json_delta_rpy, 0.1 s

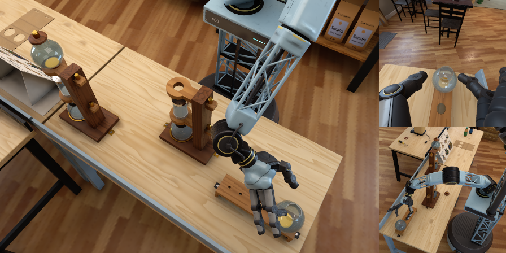R 638 528 223, -10 78 -62, 99 13 2, 73, tips 0 -49 176, 30 125 157, 0 47 178, -30 125 157. Camera 1036 487 1116, -40 -33 -86, -61 80 -2

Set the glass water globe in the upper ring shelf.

{"arm": {"position": {"x": 2.0, "y": 5.7, "z": -2.8}, "rotation": {"roll": 0.2, "pitch": 0.0, "yaw": -2.0}}}
